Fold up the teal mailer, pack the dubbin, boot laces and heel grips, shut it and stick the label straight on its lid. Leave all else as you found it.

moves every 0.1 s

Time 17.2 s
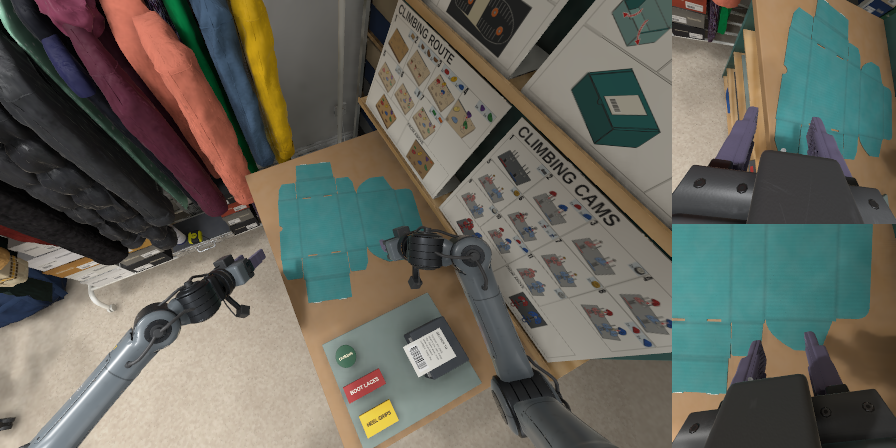C566 R537681324487588545594497533045e585647231 L439680313522570568591459512057e379627201 E492566

hold
hold
hold
hold
hold
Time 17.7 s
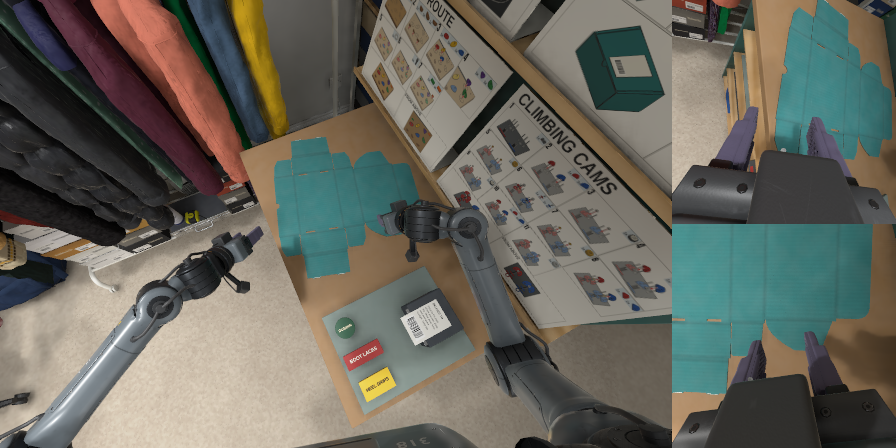C569 R536680326486588545594497534045e585647233 L438680313521570568590459513057e380626200 E491569

R495502498499514502500 L518507517492501510500
R490505496499528505500 L535513534485503520500
R489504496499532506500 L544512544485508523500
R489505494499532506500 L541516540487515522500
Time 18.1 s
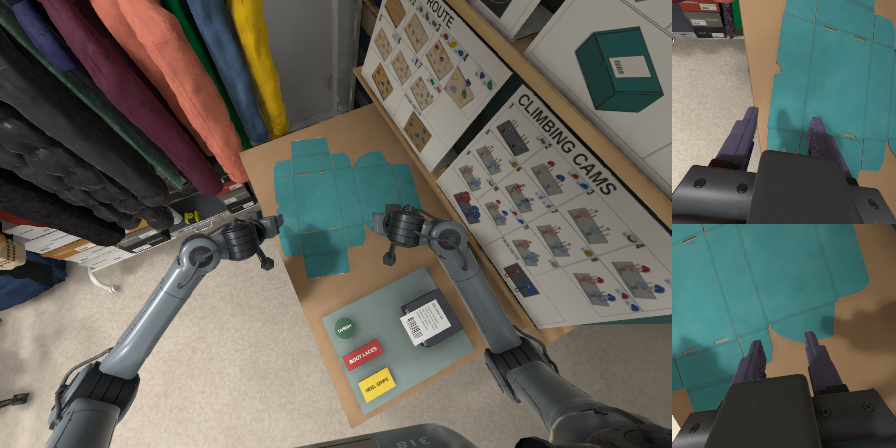C569 R532681324497588546600503502045e585647232 L450684325507583555598483512057e396634223 E491569

R486506492499533506500 L534521533491523516500
R488507493499533506500 L528525527494530509500
R487509493499532506500 L521527521496533505500
R488511493499532506500 L518527518497534502500
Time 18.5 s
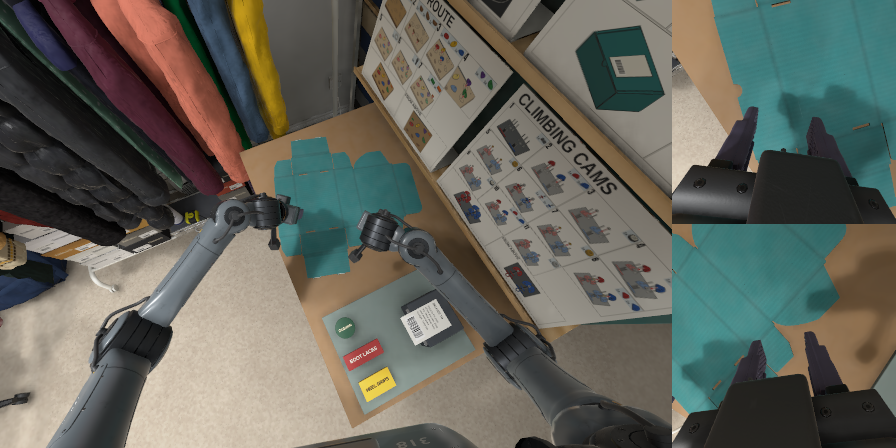C569 R526685321513590542585512448045e585645238 L464696338514590542594501465057e408630244 E491569

R488514493499532506500 L517527516497535501500
R487517492498532506500 L515525513498532500500
R486520492498532506500 L509514508499519499500
R486524492499532506500 L502505502500507500500
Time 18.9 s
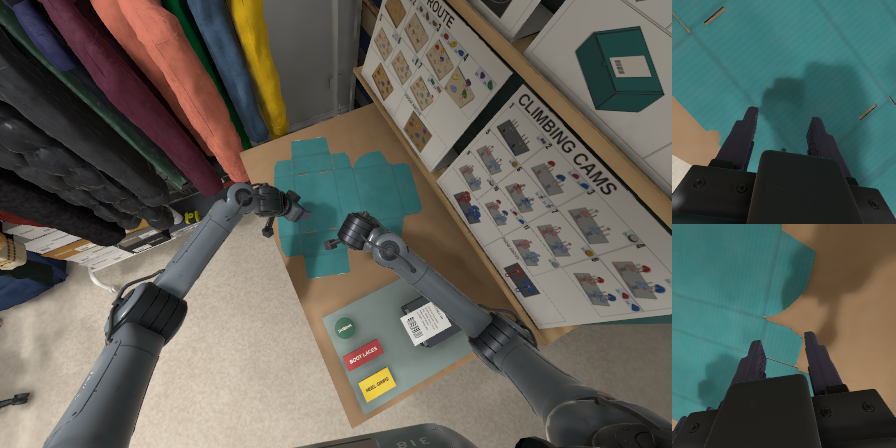C569 R520693318523592531548517414045e579645243 L469705343528591531575500433057e416624256 E491569

R486526491499532505500 L499501500500501500500
R487524492499529505500
R491515495499518503500
hold
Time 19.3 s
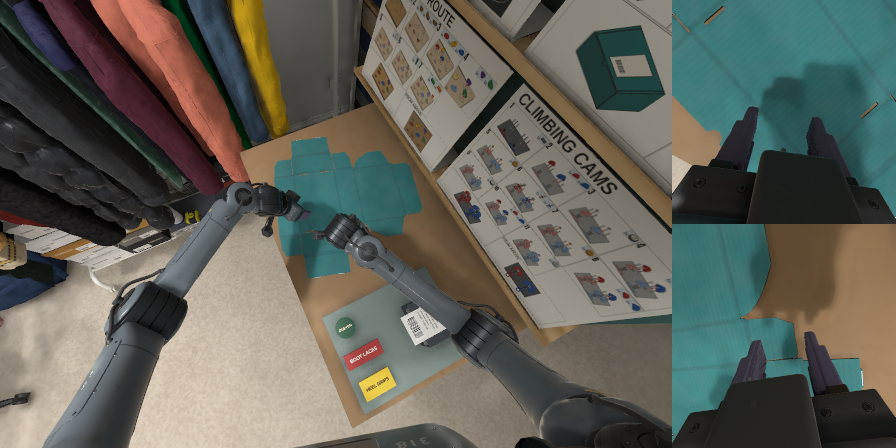C569 R516702315527594521515517403045e570646245 L469705343528591531574500433057e416624256 E491569

hold
R501500500
hold
hold
R500509502497500500500 L501512500
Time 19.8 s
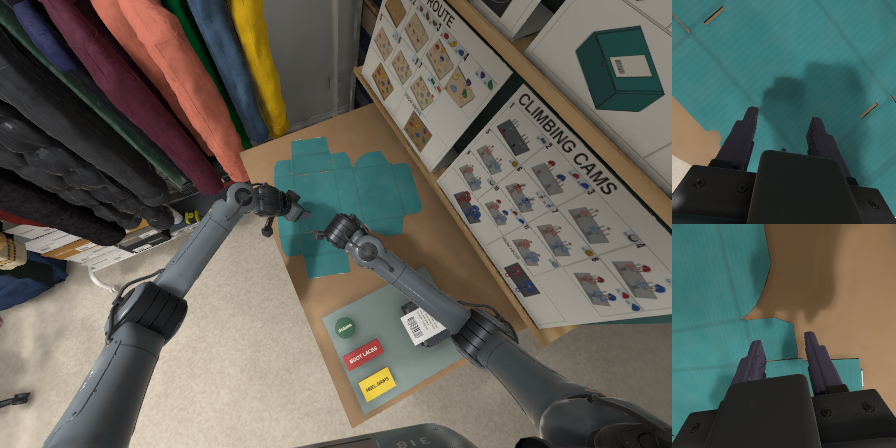C569 R516702315527594520515517403045e570646245 L469705343528591531575500433057e416624256 E491569

R500518504494500500500 L501524499
R500517503494500499500 L501522497
R500511502496500499500 L499512497
R499505501 L499506498
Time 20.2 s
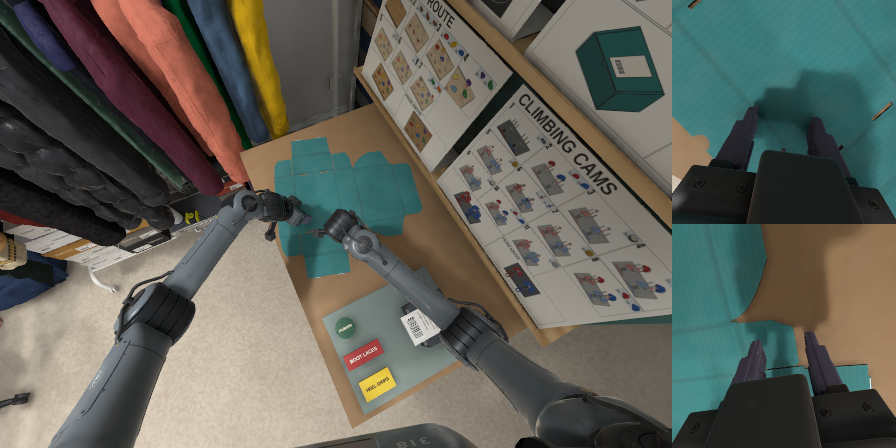C569 R516709316528595513515509402045e565646246 L469712342528591531574500433056e419625255 E491569

hold
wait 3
R501501499
R501501498
R501500498
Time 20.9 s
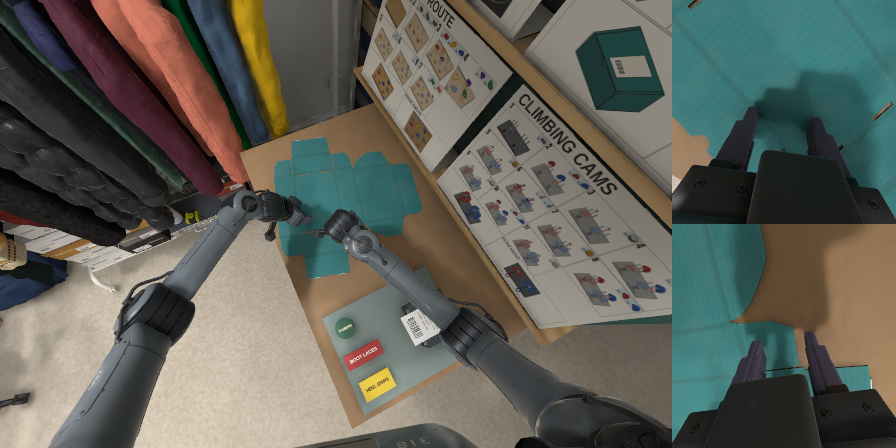C569 R516709316528595513515509402045e565646245 L469712342528591531574500433056e419625255 E491569

hold
hold
R500507502499500500500 L499507498
R500513504
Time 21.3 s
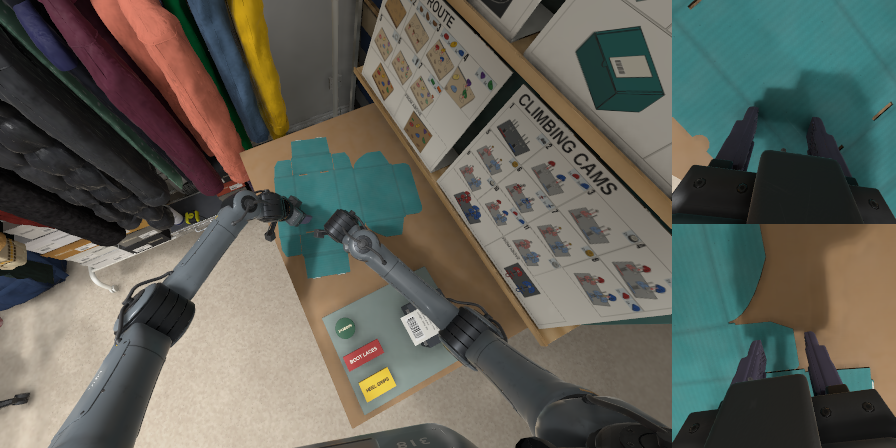C569 R516710317528595512515508402045e564646246 L469712342528591531574500433056e419625255 E491569

R499510506
R499503506 L499508498
R499500507
R499499506
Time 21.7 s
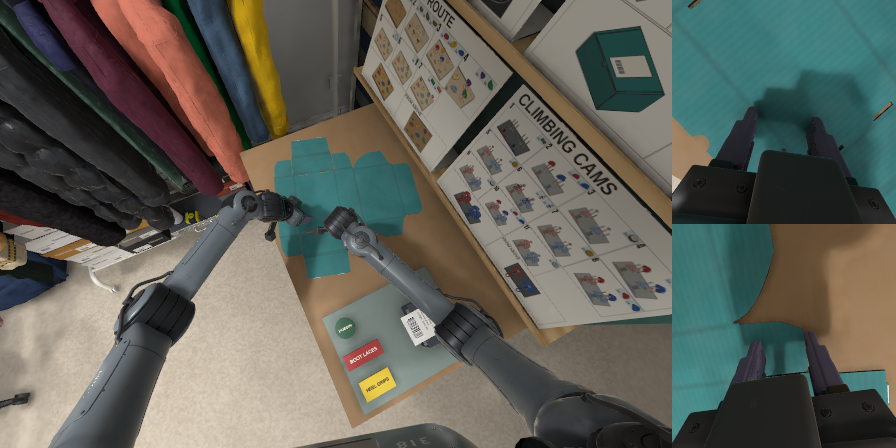C569 R516713320528595512515508401046e562645248 L469712342528591532575500433056e419625255 E491569

R500496503
R500491502502500501500 L499508497
R500488502503500501500
R499486503504501500500
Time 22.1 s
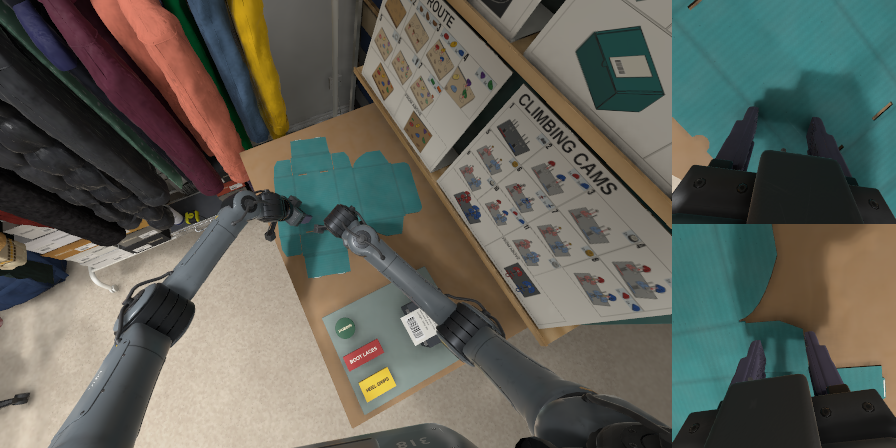C569 R516709320527595514515510402046e563645248 L469712343528590532575500434056e419625255 E491569

R499483506504501500500
R498481508505500501500
R498481511505500502500
R498483513505500501500
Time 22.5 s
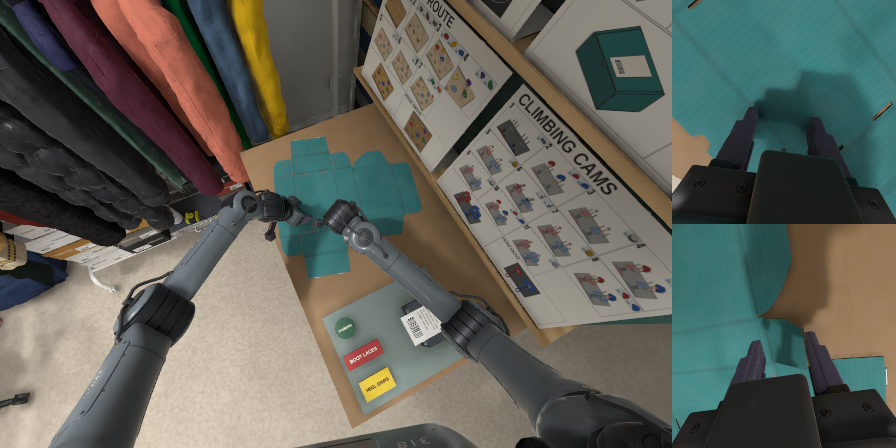C569 R515701324526594519515516402046e565645249 L469712343528590532575500434056e419625255 E491569

R498485515506500501500
R497487517506500501500
R497490518505500501500
R497495517505500501500
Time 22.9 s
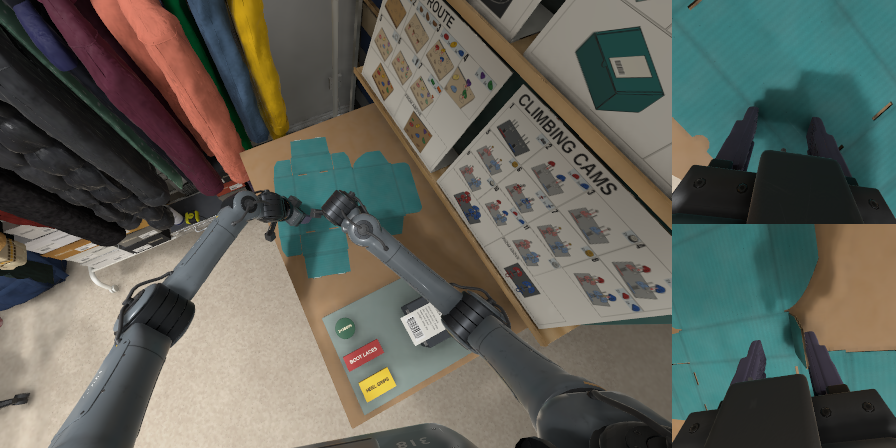C569 R514695331526593526515523404045e565643253 L469712343528590532575500434056e419626255 E491569

R499503511501501500500
R500512503497501500500
R503520491496500499500
R505526481496500499460
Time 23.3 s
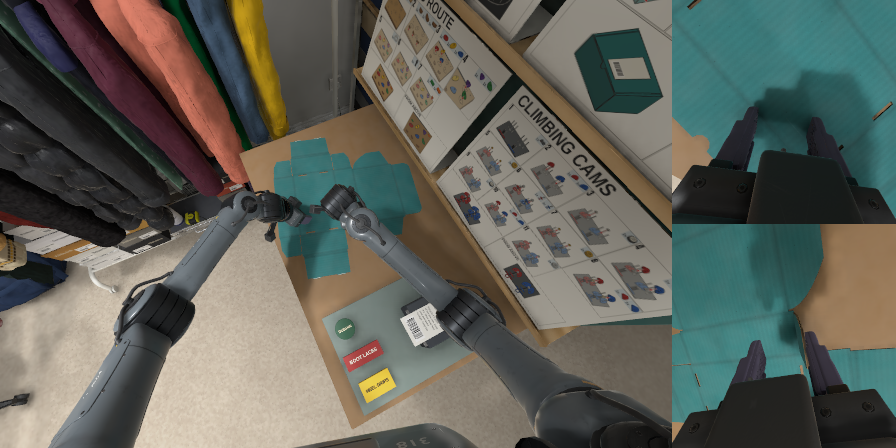C569 R514696331526594521515518403047e563642254 L469712342528591532575500434056e419626255 E491569

R505526484498500500460
R503516495501500500460
hold
R500499500500500500461
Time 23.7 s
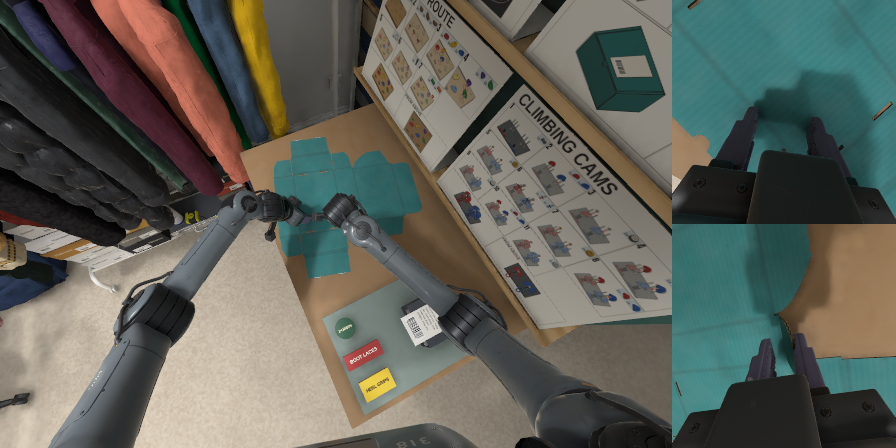C569 R515701328526594521515518403017e564643252 L469712342528590532575500434056e419626255 E491569

hold
hold
hold
hold
hold
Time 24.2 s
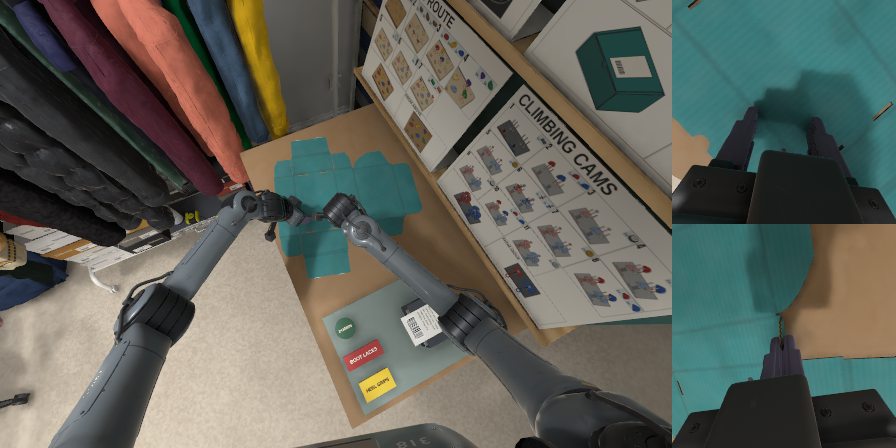C569 R515701329526594522515518403002e564643252 L469712342528590532575500433056e419626255 E491569

L499496497
R502500498 L499485496499499501497
R505500500499495500500 L497481495500496500500
R509500504499490500500 L495487492499493500496
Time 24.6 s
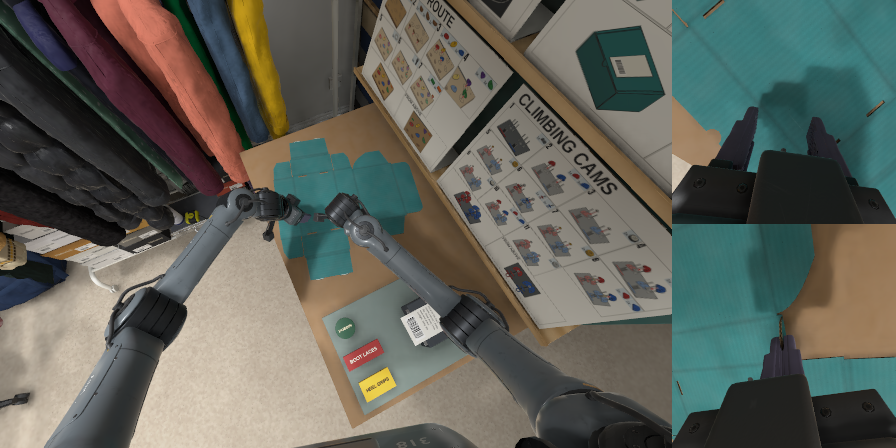C569 R516701329525594522520517404002e565644251 L468706340526591532577500437053e416626254 E491569

R511500505499488499500 L495492487498491500500
R510500506498486499500 L496492488499490500500e489504490
R510500507498485500500 L494493488499490501500
R510500508499484500500 L495492489499491501496
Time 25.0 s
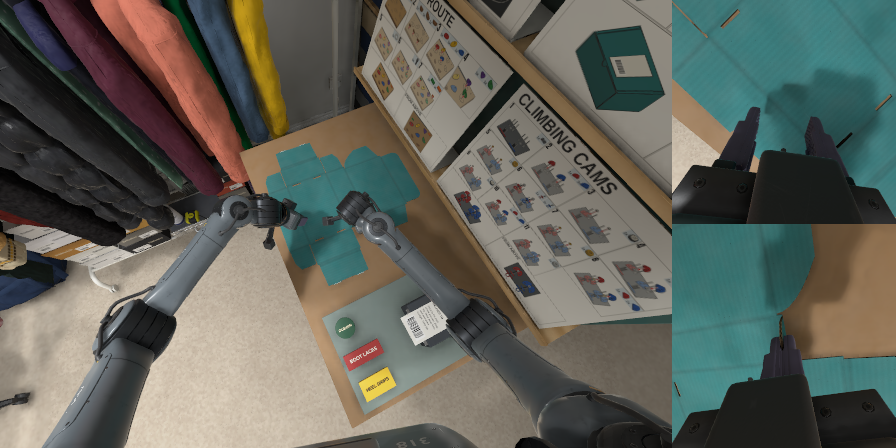C569 R521701332521595525540515410002e568644249 L466703335521592534586499449049e410628249 E491569

R510500509499483499500e508499501 L495492489498491500500
R508500510499482499500 L495493488498491500500
R506500511499482499500 L495493489499490501500
R504501510499481499500 L496494488499490501496
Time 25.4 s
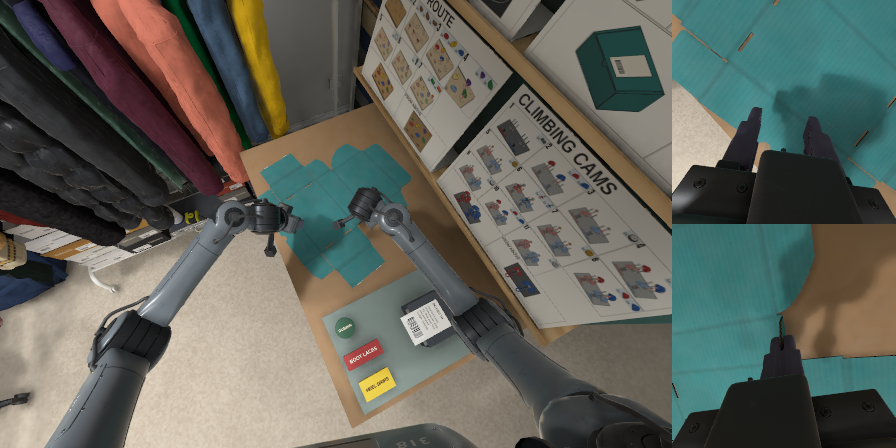C569 R524701336514595529564513424002e571644250 L464699330515593535593499462045e408630244 E491569

R502500512499481499500 L497494488499491500500
R501500513499481499500 L497494489498491500500
R498500512499481499500 L498495489498491500500
R496500512499480499500 L500496489499491500496
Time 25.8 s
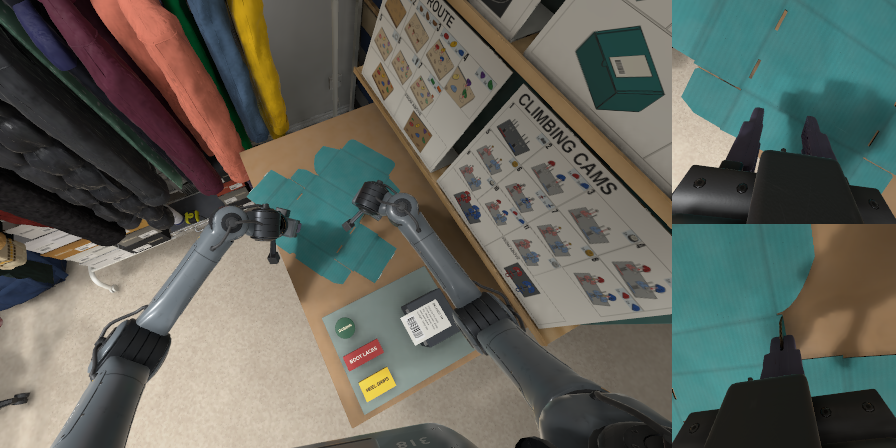C569 R524701342507595530584511446002e571643252 L463697325511593534597498475041e407632241 E491569

R494500511500480499500 L500497489499490501500
R491500510500480499500 L501498490498490501500
R490500509499480499500 L502498490498491500500
R488500508500481499500 L502499490499491500496
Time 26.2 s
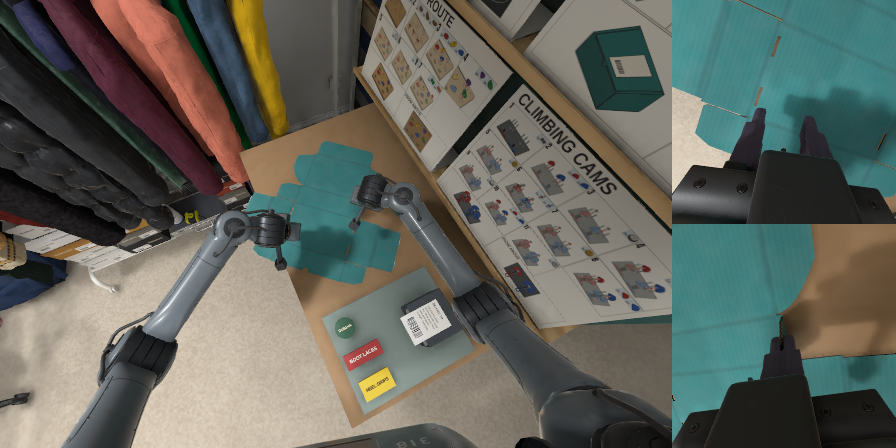C569 R521701346500595531595510470002e570640257 L463696321506594534599498488041e410635238 E491569

R486500506500481499500 L502500490499490501500
R486500505500482499500e497491515 L504500490498490501500
R485500505500483499500 L505500490498491500500
R485500504500483498500 L504500491499491500497
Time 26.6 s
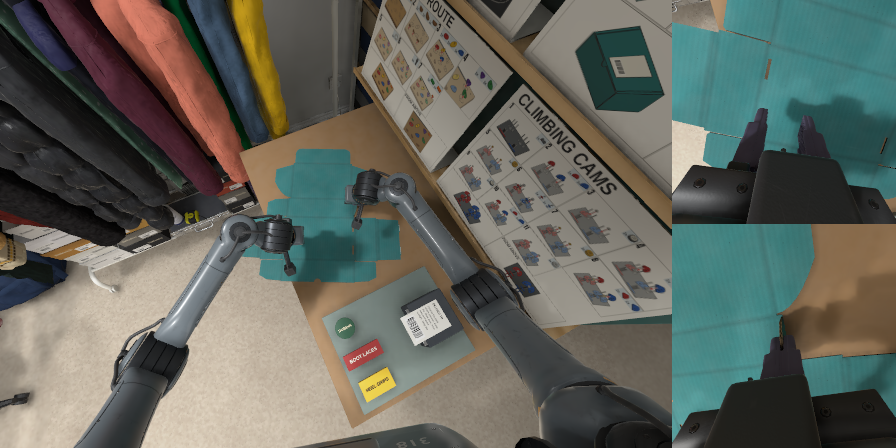C569 R514701348492595529600508501002e569637263 L465696316500595532600499504033e414638235 E491569

R483500501500484499500 L504502490499491501500
R484500500500486499500 L504503490499490501500
R486500500500487499500 L505504489498490500500
R487500499500488499500 L504506490498491500497
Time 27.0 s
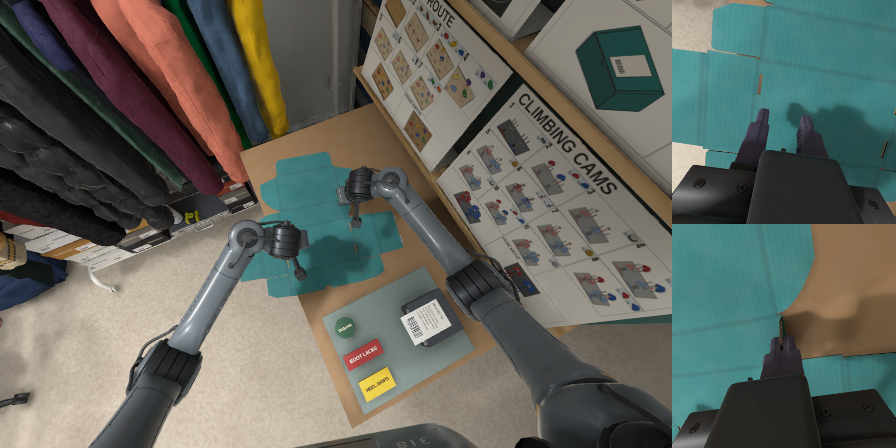C569 R508701349488595527598506520002e566634267 L466697312495595530598499518034e419642232 E491569

R492500499 L504511492499493500500
R497501500500498500500 L502515494499494501500e493498502
L501518497e489495505
L501517500
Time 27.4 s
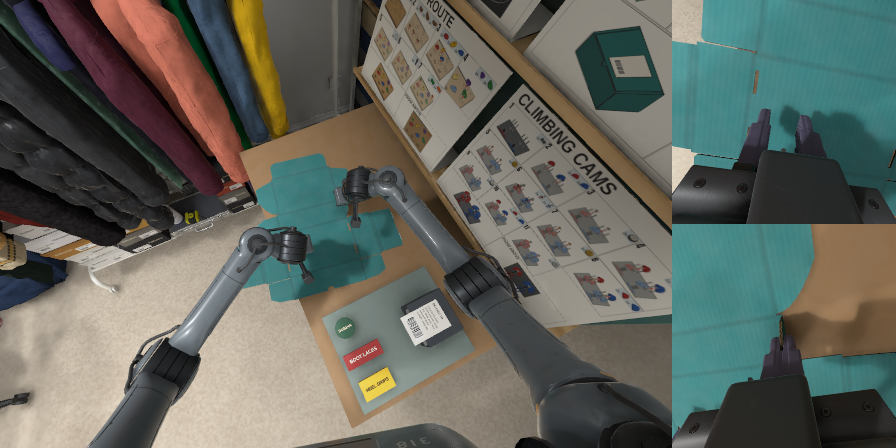C569 R506701349487596527596506526002e565633268 L467704309492596528597501526031e418641232 E491569

L500512499
hold
hold
hold
hold
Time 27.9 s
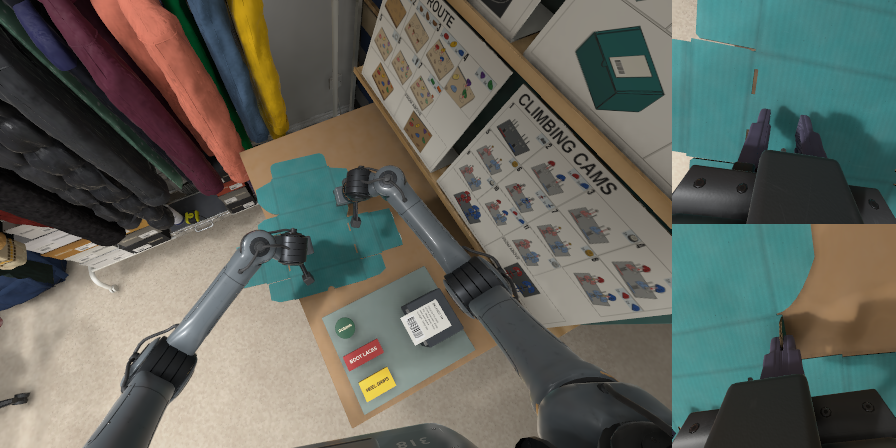C569 R506701349487595527596506526002e565633268 L467706309492596528597501526031e417641233 E491569

L500513499
R500501499500500499540 L500524498
R500501499500500499540 L499521497
R500501500500500500540 L499511498
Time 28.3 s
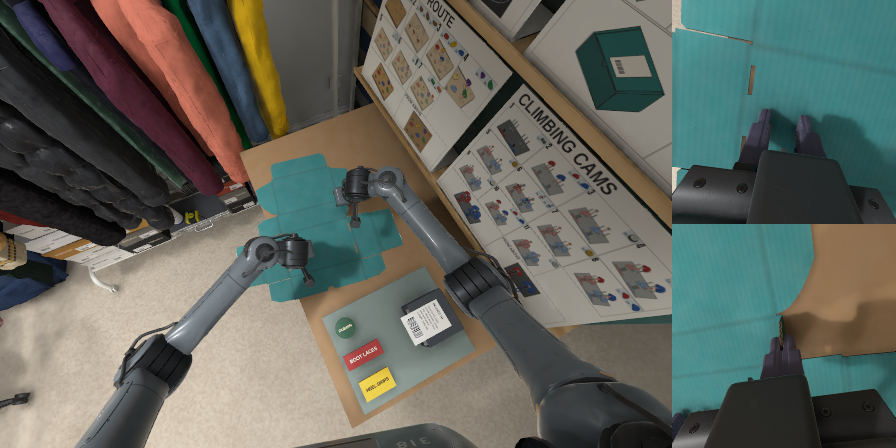C569 R506701348488596527596505526005e565633268 L467712309492596528597501526030e415639234 E491569

R501501500500500500540 L500507498
R498500499500500499532
R487502494501500497500
R477503490502500496500
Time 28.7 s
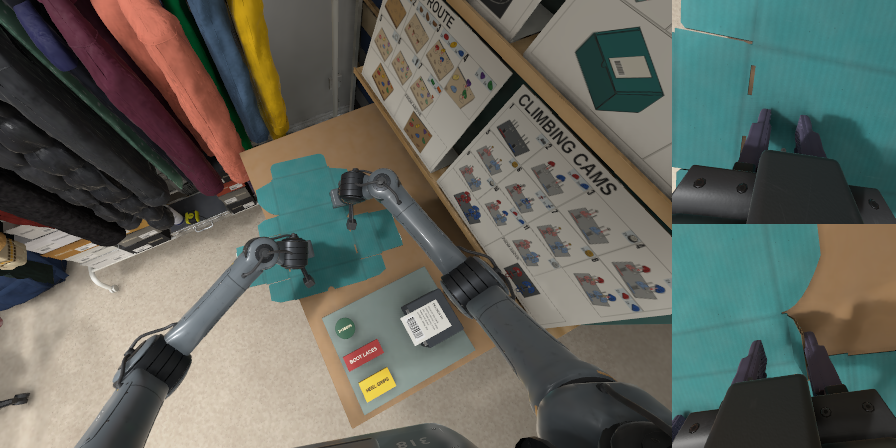C569 R502702347490596528596502526045e564633268 L467713309492596528597500526030e414639233 E491569

R475502490501500497500
R479504491
R479506493
R478510493
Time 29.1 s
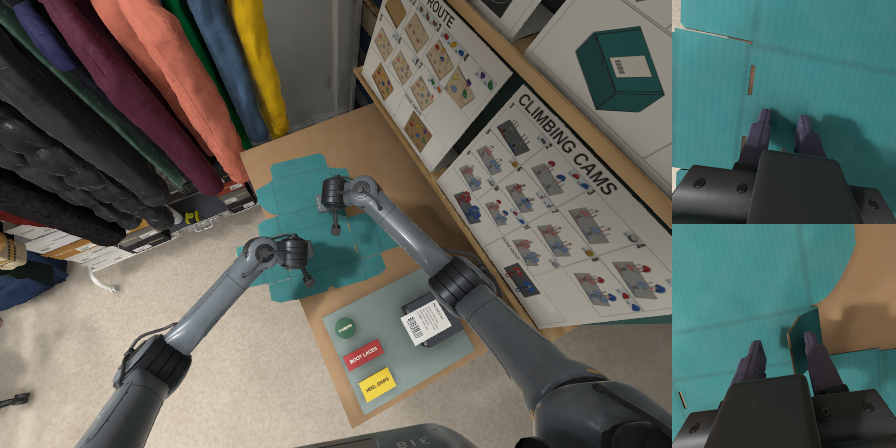C569 R492704344492596528597500526045e557633269 L467712309492596528597500526030e414639233 E491569

R480516494
R489517494500500500497
R510495490
R531473485500500500482
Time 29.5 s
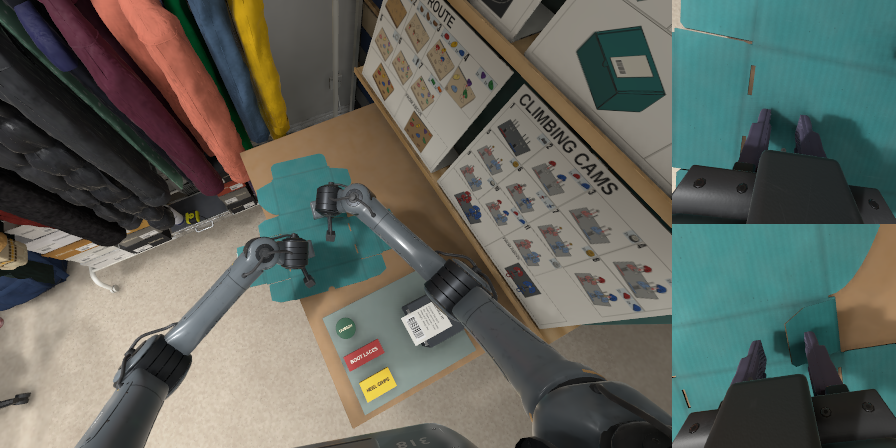C569 R491705340492596528597500526045e556634267 L467712309492596528597500526030e415639233 E491569

R549474481e540518476
R555488476500500500473e541517471
R556499471e540516466
R553504466499500500493e539514463
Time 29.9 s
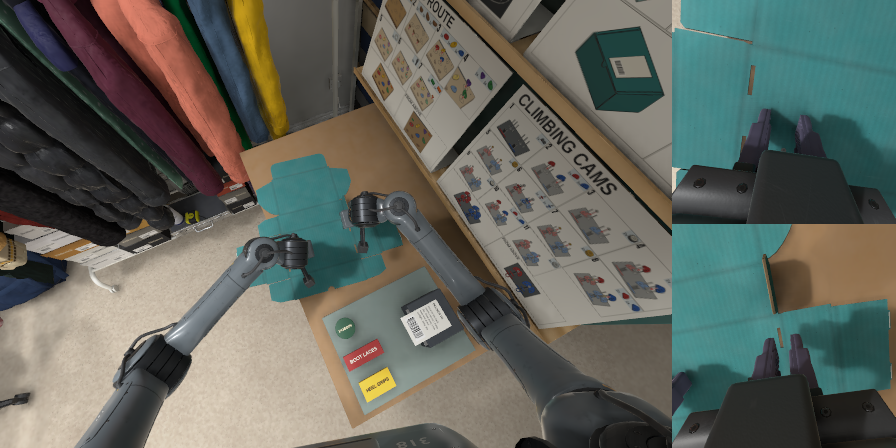C569 R514700329492595529596500526009e573641255 L467712309492596528597500526030e414639233 E491569

R551508461
R548510459500500499492
R546512458
R542515459
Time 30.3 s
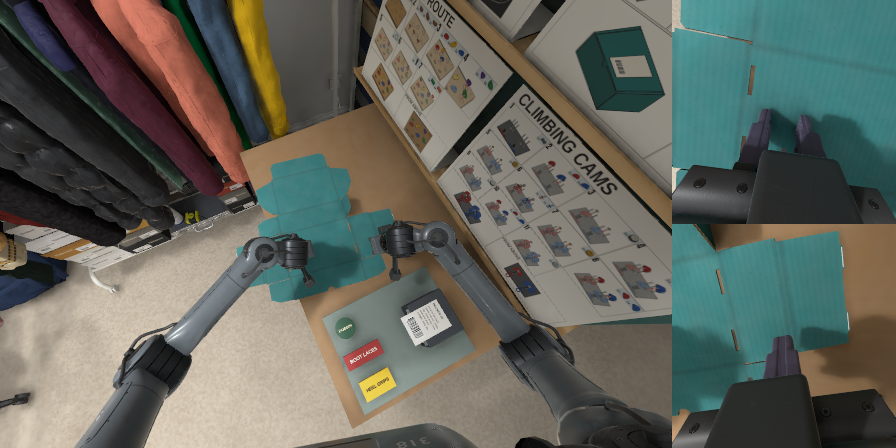C569 R534704311492596529596500526000e592643237 L467712309492596528597500526030e414639233 E491569

R530519468
R515521479
R505517490
R500512496
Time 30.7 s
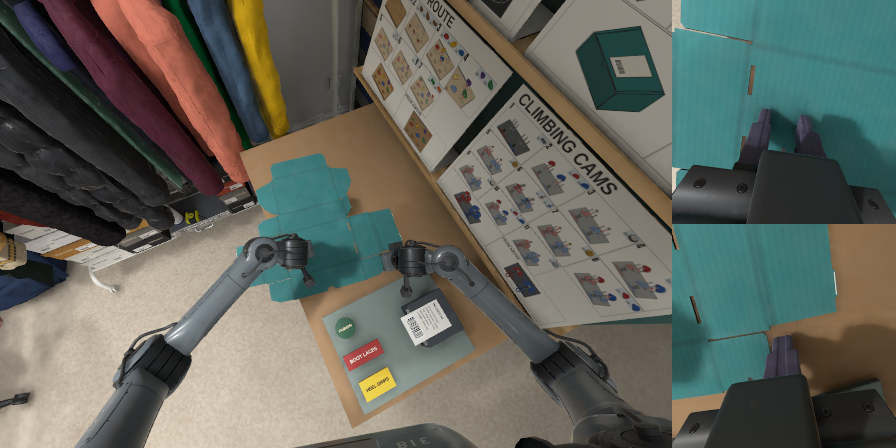C569 R540712303492596528596500526000e604640229 L467712309492596528597500526030e414639233 E491569

R495506498
R493502498
R493500497
R494500497
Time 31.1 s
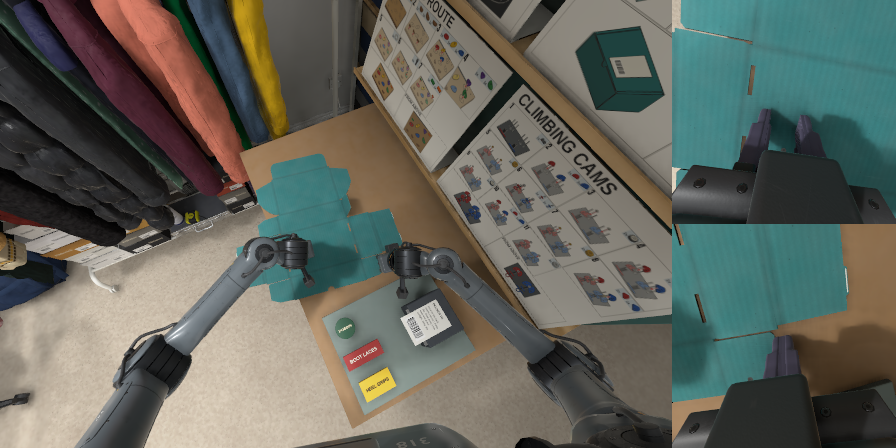C569 R537713303493596528597499526000e603640229 L467712309492596528597500526030e414639233 E491569

R496497498
R496493498
hold
R497498499
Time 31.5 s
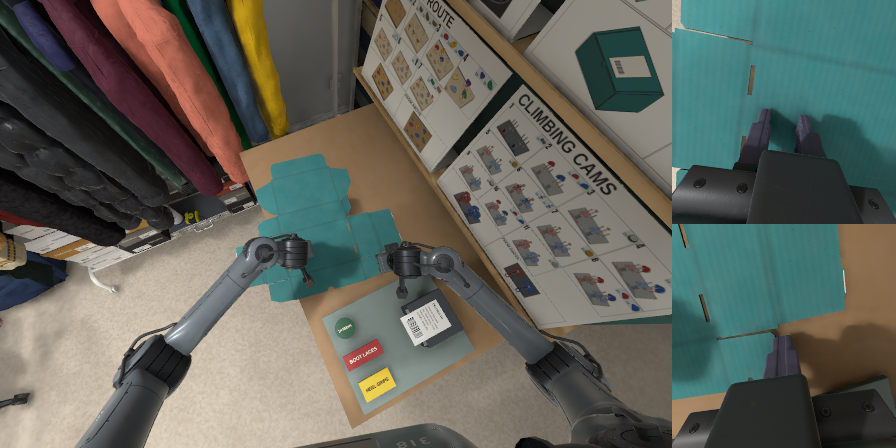C569 R537711303493596528596499526000e602641229 L467712309492596528597500526030e414639233 E491569

hold
hold
R496494498
R494487498
R492484497
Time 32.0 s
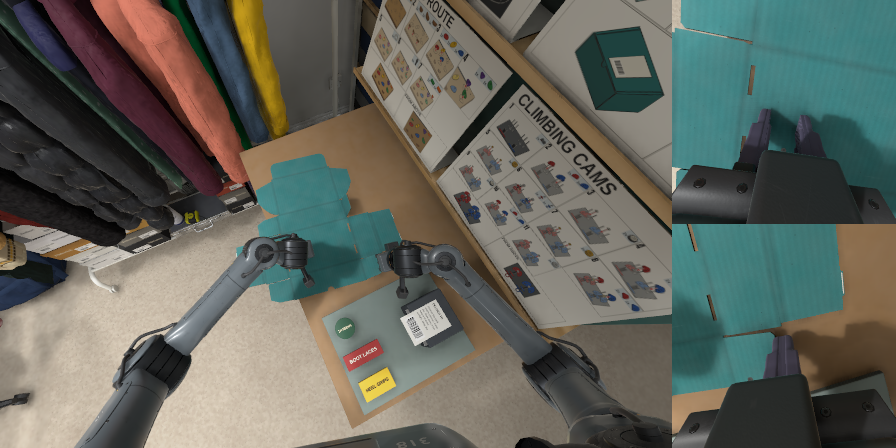C569 R536707303493596528596499526000e601642229 L467712309492596528597500526030e414639233 E491569

R490484497
R488485497e486507499
R487486496e484507499
R485487496e481508497
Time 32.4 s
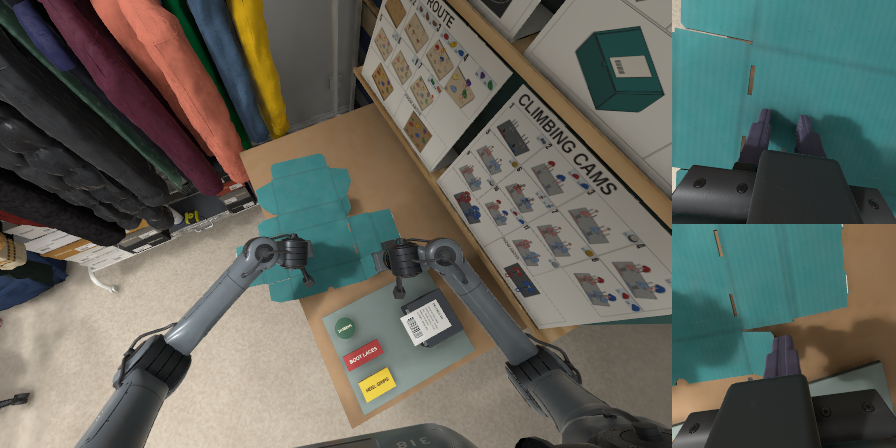C569 R532701301493596528596499526000e594645227 L467712309492596528597500526030e414639233 E491569

R483490495e480507497
R479497494e487504501
R475504493e496501505
R475504492e497500507
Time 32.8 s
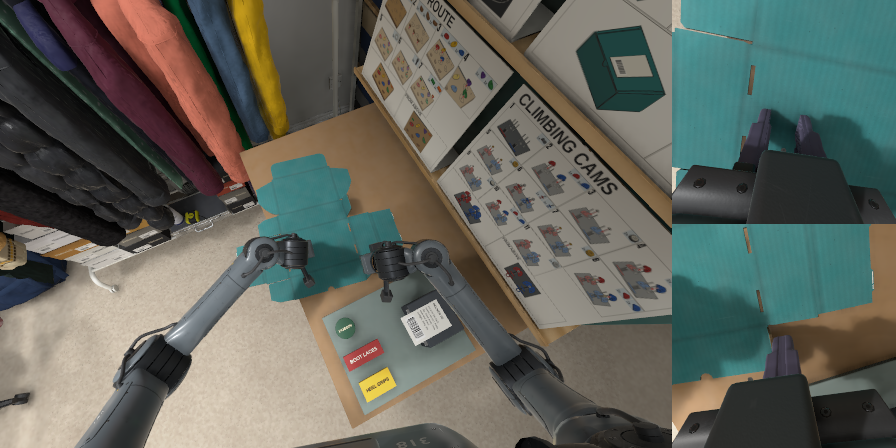C569 R523700299493596528596499526000e587647227 L467712309492596528597500526030e414639233 E491569

R474503492e495500509
R474508493e499497514
R477514493e504494518
R482521494
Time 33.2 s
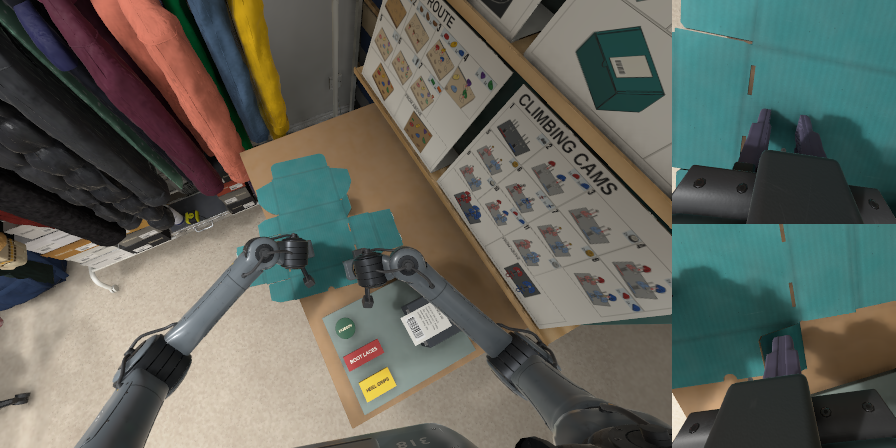C569 R512704296493596528597499526000e587646233 L467712309492596528597500526030e414639233 E491569

R487523496
R498502506
R507478517499500501520
R502476526498500500500
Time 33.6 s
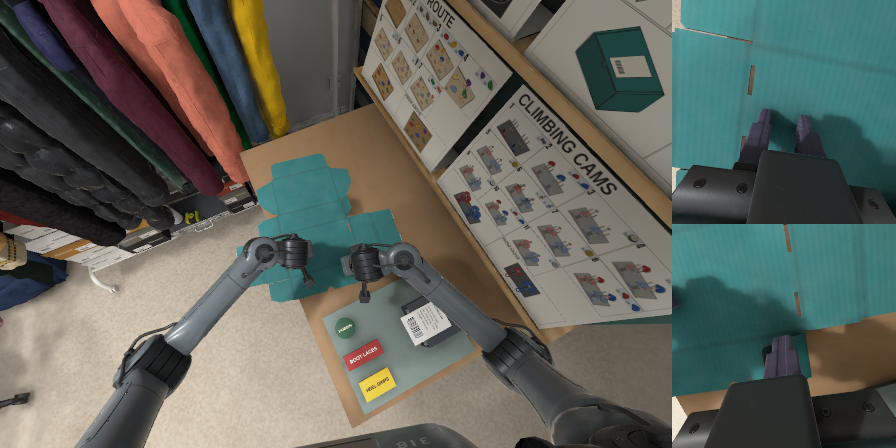C569 R511702301492596528597500526000e585646236 L467712309492596528597500526030e414639233 E491569

R491487532498500499540
R481497536497500498540
R477504535496500498540
R474507534497500499540e472487540
